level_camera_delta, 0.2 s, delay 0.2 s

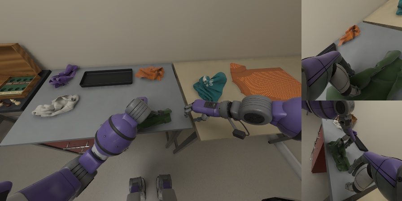R 195 439 212, -11 99 8, -81 -13 57, 27, tips 15 26 125, 23 68 125, 7 68 126, -10 40 66. L -35 494 275, 0 100 0, 8 0 -100, 25, tips 16 -11 125, 22 -51 126, 3 -50 127, -13 -48 122. Base. Head -5 55. Camera 1342, 0 82 57, 100 0 0

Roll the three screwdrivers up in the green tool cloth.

R500500500500500500499t500500500m500500500r500500500 L500500500500500500485t500476497i499509497m501507497r500502499
